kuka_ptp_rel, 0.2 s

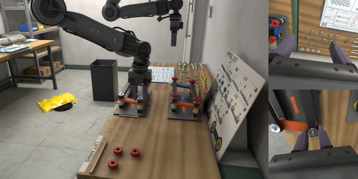R joints -28 25 -31 106 -11 -69 139, 164 -168 884, 0 0 -100, 100 1 0, 30. L joints -24 0 2 125 2 -101 -5, 292 262 1049, 0 0 -100, 0 100 0, 94. Torso joints 697. Base. Camera 298 -998 1267, -17 91 -38, 98 19 -1

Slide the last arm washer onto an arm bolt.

R: GRIP(35.8)
